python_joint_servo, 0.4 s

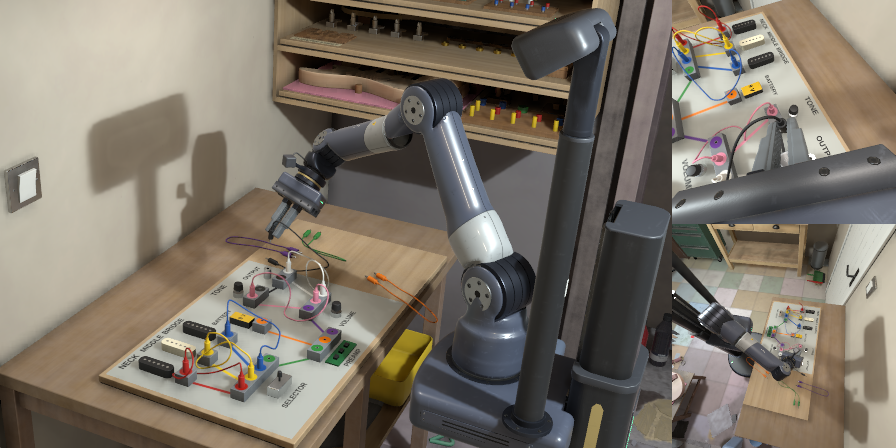R joints 25 41 75 -133 -72 54, 583 -69 167, 28 63 -72, 96 -20 20, 11. Torso joints 508. Base. Camera -272 1505 1035, 37 -82 -43, -90 -43 5
arm.servo_j([0.430, 0.724, 1.311, -2.321, -1.249, 0.937])
arm.gripper.move(0.011)
torso.move(0.508)
base.move(0.000, 0.000, 0.000)

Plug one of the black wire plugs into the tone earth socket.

arm.servo_j([0.422, 0.809, 1.323, -2.307, -1.233, 1.099])
arm.gripper.move(0.000)
